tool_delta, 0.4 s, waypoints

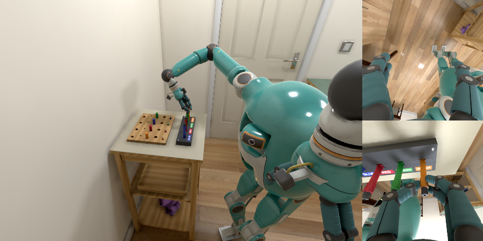R 39 571 980, 49 86 -11, 22 -1 98, 5, tips 0 -11 144, 12 13 146, -12 10 145. L 203 322 187, 0 100 0, -26 0 97, 126, tips 0 75 145, 12 -74 147, -12 -74 147. Base. Camera 1525, 0 55 83, 100 1 0

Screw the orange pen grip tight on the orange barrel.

R500504500552499589495t500524486i500478490m500482491 L500500500 B500500500
